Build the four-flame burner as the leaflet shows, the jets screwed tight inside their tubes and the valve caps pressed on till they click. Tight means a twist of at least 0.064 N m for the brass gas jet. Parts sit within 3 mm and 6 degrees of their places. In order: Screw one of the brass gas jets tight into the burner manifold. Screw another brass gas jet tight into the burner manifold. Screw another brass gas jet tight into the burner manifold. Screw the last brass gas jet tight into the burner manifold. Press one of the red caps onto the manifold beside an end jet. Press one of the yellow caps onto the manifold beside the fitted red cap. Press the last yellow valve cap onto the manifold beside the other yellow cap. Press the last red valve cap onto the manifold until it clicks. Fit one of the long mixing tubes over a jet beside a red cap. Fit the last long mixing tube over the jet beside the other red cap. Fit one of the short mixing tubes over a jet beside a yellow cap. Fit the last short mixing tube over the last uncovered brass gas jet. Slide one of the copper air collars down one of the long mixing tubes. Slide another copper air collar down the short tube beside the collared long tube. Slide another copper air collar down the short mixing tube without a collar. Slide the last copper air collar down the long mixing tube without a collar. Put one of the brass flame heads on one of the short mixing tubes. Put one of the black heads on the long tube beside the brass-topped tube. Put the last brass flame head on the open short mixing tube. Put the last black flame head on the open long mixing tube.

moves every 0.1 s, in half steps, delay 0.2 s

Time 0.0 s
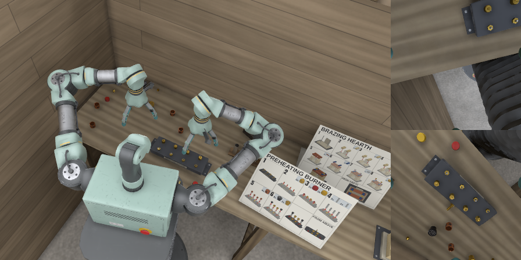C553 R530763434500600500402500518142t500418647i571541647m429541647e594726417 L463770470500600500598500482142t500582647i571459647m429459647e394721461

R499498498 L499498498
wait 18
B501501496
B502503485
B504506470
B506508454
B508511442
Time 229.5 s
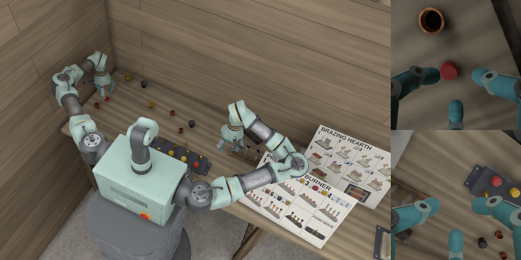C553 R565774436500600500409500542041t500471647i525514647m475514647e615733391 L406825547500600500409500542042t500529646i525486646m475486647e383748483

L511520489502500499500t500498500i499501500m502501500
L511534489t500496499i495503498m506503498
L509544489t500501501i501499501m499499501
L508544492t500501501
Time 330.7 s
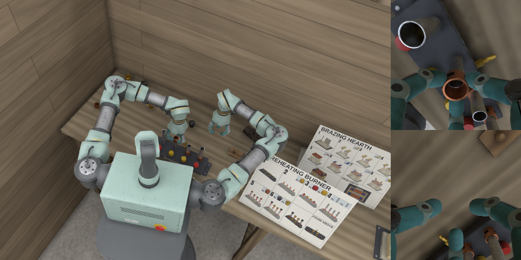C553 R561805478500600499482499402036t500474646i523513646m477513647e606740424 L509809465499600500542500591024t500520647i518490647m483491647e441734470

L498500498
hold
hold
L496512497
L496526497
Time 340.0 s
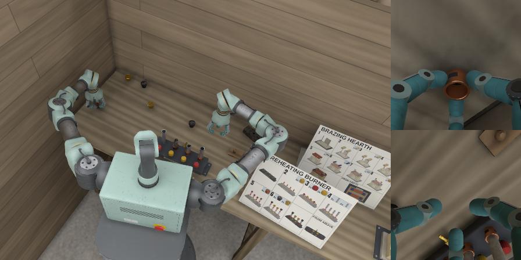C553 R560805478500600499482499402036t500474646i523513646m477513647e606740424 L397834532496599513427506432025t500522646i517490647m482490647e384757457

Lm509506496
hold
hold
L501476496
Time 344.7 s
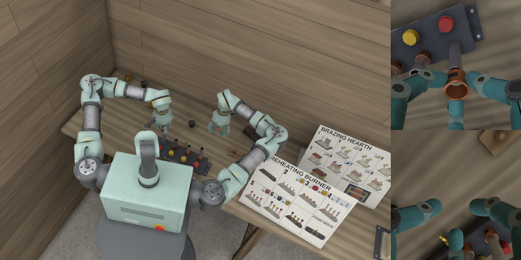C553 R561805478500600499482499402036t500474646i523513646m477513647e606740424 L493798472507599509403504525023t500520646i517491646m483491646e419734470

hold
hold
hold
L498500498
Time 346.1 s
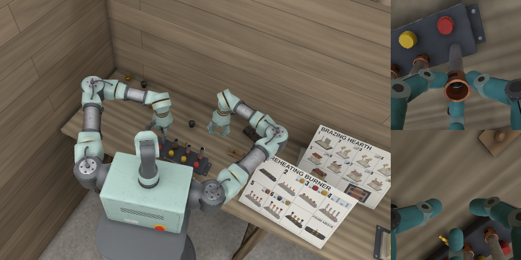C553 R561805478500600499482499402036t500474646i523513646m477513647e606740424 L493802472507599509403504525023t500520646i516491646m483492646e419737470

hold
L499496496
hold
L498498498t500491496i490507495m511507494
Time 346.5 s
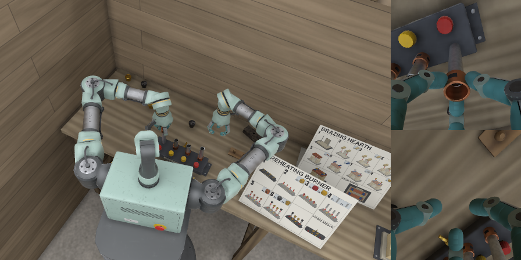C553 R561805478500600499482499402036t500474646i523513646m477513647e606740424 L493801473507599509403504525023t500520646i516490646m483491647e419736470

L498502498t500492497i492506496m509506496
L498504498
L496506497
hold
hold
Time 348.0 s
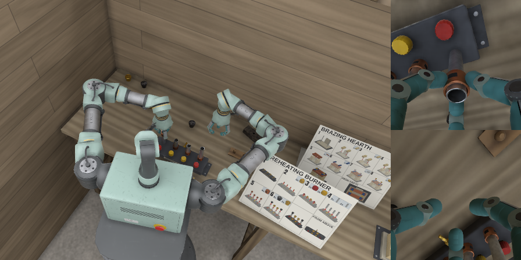C553 R561805478500600499482499402036t500474646i523513646m477513647e606740424 L493809472507599508403505525023t500520646i517490646m483491647e419742470

L498558498500498500500
L498552498
L498544498500498500500
L498526498
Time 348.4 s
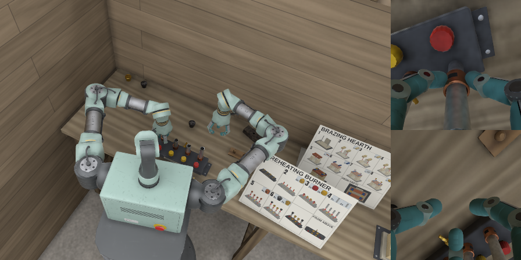C553 R561805478500600499482499402036t500474646i523513646m477513647e606740424 L493819473506599509403504523023t500520646i517491646m483491647e420749471

L498512498
hold
hold
Lt500496498i496503498m505503498
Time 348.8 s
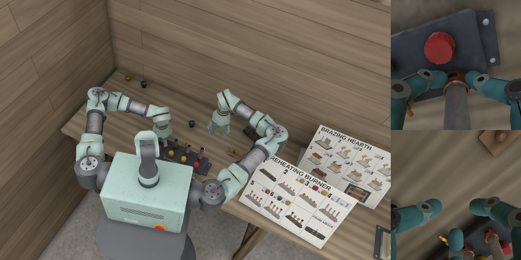C553 R561805478500600499482499402036t500474646i523513646m477513647e606740424 L493825472506599508403504523023t500520646i517491646m483491647e421753470

Lt500501500i500500501m501500500
Lt500502500i501499500m499499500
L498496498t500503500i502499500m498499500
Lt500503500i503498499m497498499
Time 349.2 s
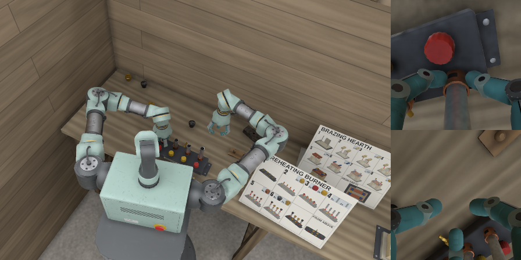C553 R561805478500600499482499402036t500474646i523513646m477513647e606740424 L493825472506599509403504523025t500521646i518490647m483490647e421753470

L498496498t500504500i504498499m495497499
Li504498500
hold
hold
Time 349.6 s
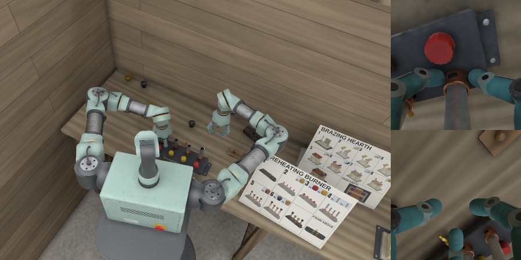C553 R561805478500600499482499402036t500474646i523513646m477513647e606740424 L493825472506599508403504523032t500525647i521488646m480488647e421753470

hold
L498480498
L498460498
L498428498
L498406498
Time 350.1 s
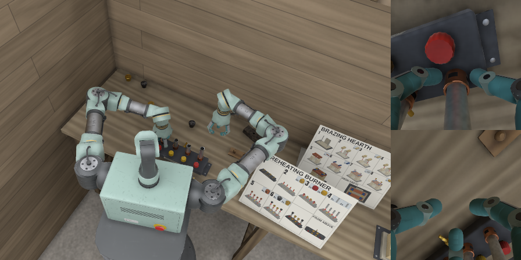C553 R561805478500600499482499402036t500474646i523513646m477513647e606740424 L493824472506599508403504523037t500526646i523487646m477486646e420753470

L498390498
L496390499t500505500i504497500m497498500e496424497
L487408504t500508500i507496500m494496500
L475430514498500502500i506496500m494497500
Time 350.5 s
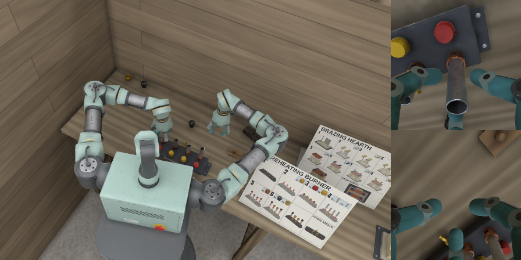C553 R561805478500600499482499402036t500474646i523513646m477513647e606740424 L493811472506599509403504523037t500526646i523487646m477486646e420744471

L448460530495500503500
L423480546493500503500
L403500558493500505500
L393510565
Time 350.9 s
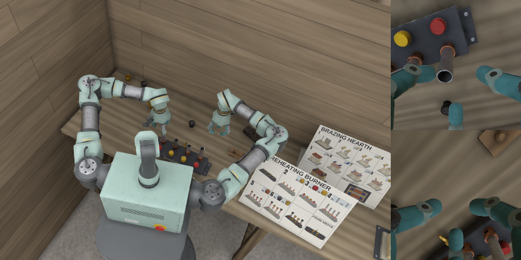C553 R561805478500600499482499402036t500474646i523513646m477513647e606740424 L490799474506600508403504523052t500534647i529483647m471483647e416734469

L391518566495500505500
L391520564495500505500
L396522561493500505500
L405522557495500505500
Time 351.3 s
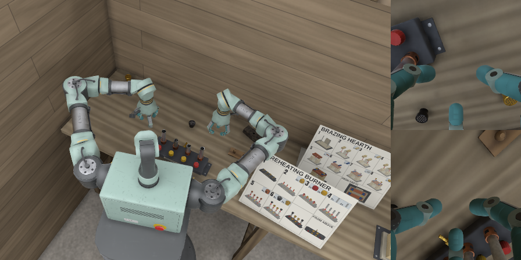C553 R560805478500600499482499402036t500474646i523513646m477513647e606740424 L471800486503600504403502523053t500534647i530483647m470483647e403734466

L423518546
L444512533497500504500
L467506517
hold
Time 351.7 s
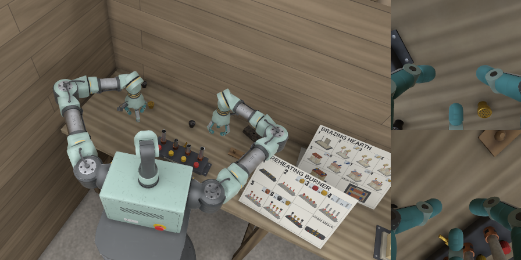C553 R560805478500600499482499402036t500474646i523513646m477513647e606740424 L456804496501600501403501523053t500534647i530483647m470483647e394736462

hold
L500498498
hold
hold
hold
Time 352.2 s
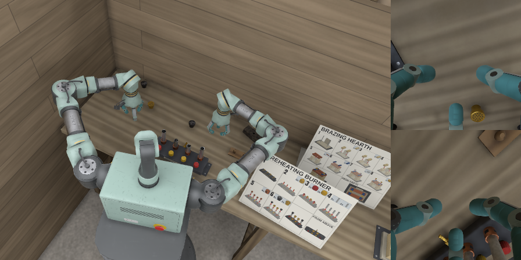C553 R560805478500600499482499402036t500474646i523513646m477513647e606740424 L453805497500600500403500523053t500534647i530483647m470483647e392736462

hold
hold
L503496496
hold
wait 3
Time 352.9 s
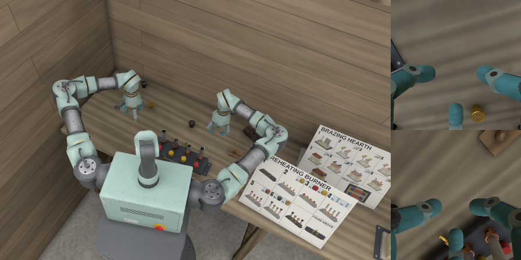C553 R560805478500600499482499402036t500474646i523513646m477513647e606740424 L453805497500600500403500522053t500534647i530483647m470483647e393736462

L498498498 B500501498
B499503492
B497507482
B496511471
B494515462
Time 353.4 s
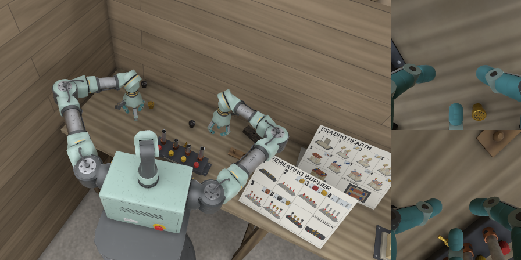C553 R561805477500600499481499402036t500474646i523513646m477513647e606740423 L454805498500600500403500524053t500534647i530483647m470483647e393736462

B493518453
B492522444
B492525436
B491528430
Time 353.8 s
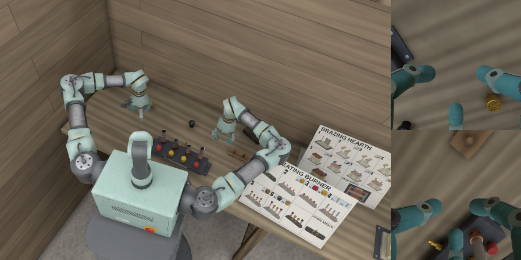C553 R567805466500600499470499405036t500474646i523513646m477513647e606740410 L463805499500600500406500535053t500534647i530483647m470483647e397736470

B491530424
B490531420
B489533416
B489534414
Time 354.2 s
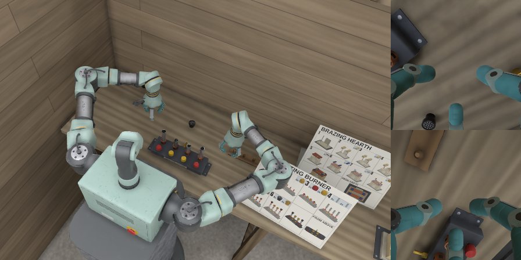C553 R574805450500600500454499411036t500474646i523513646m477513647e601740385 L477805499500600500414500550053t500534647i530483647m470483647e409736483

B489535412
B490534413
B489534414
B490532416
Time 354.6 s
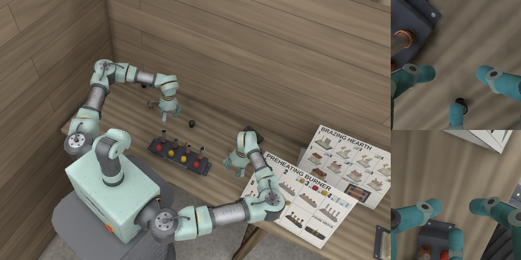C553 R579805421500600500432499427036t500474646i523513646m477513647e590740355 L499805495500600500430500572053t500534647i530483647m470483647e426736496

B490531420
B491529425
B491527431
B492524438
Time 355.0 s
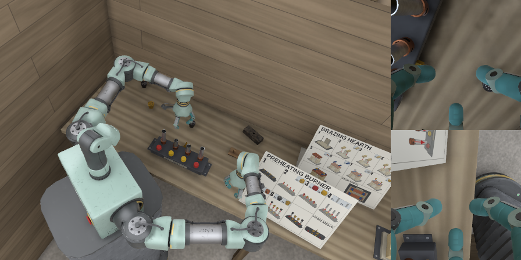C553 R576805396499600500417499445036t500474646i523513646m477513647e572740329 L516805487500600500449500586053t500534647i530483647m470483647e446736505

B492521446
B493518455
B495514464
B497510473
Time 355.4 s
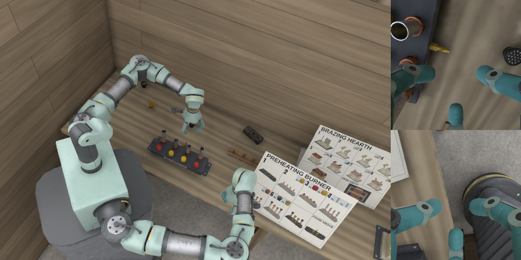C553 R571805379499600500409499459036t500474646i523513646m477513647e554740312 L526805479500600500464500593053t500534647i530483647m470483647e462736508

B498506483
hold
hold
hold
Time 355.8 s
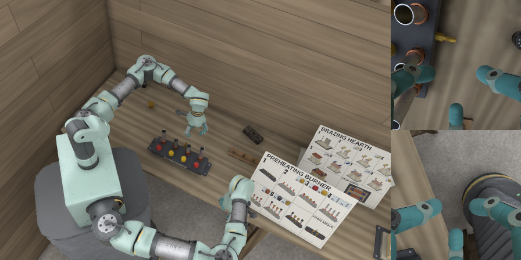C553 R568805372499600500406499466036t500474646i523513646m477513647e545740306 L531805475500600500470500595053t500534647i530483647m470483647e469736509

hold
hold
L496498502
L484500513
L469502531
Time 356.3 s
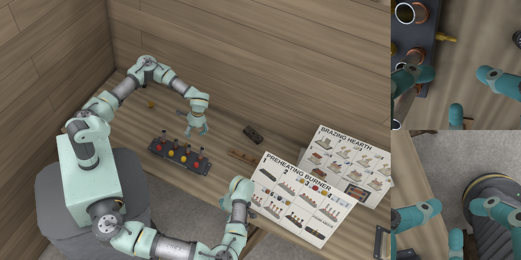C553 R568805372499600500406499466036t500474646i523513646m477513647e545740306 L531805475500600500470500595053t500534647i530483647m470483647e469736509

L445504556
L426504576500502500500
L410508591
L403510599
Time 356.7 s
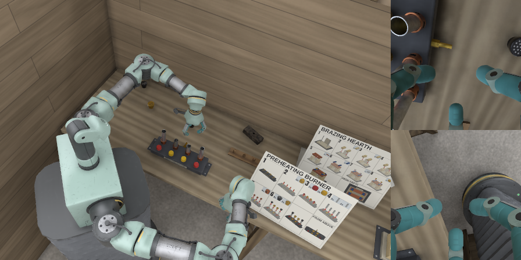C553 R569805372499600500406499466036t500474646i523513646m477513647e545740306 L527805479500600500470500595053t500534647i530483647m470483647e465737512

L402512601500502500500
L402510601
L402512601
L402514601502502501500
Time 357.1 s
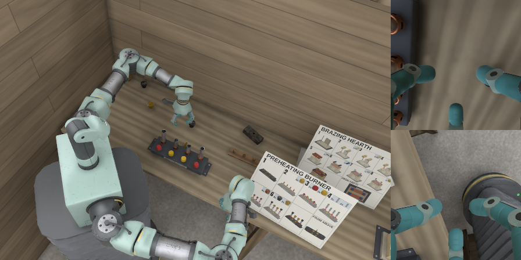C553 R568805372499600500406499466036t500474646i523513646m477513647e545740306 L512807495500600500471500596053t500534647i530483647m470483647e446738520

L402516601
L403518599500502500500
L403522599500502500500
L405526597
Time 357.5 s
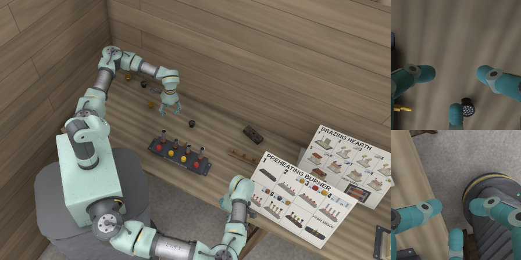C553 R568805372499600500406499466036t500474646i523513646m477513647e545740306 L497809510500600500472500596053t500534647i530483647m470483647e426740524

L407532594502502501500
L416536587
L437540565
L458538540
